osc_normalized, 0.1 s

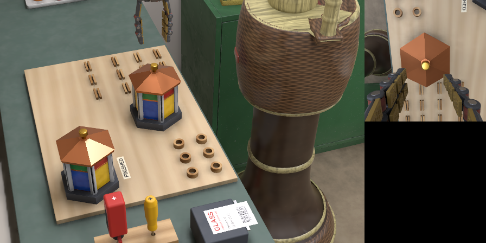R 489 223 1208, 0 -1 -100, 98 21 0, 60. Base. Camera 564 1667 2111, -8 -76 -65, -99 11 0

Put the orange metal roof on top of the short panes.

done
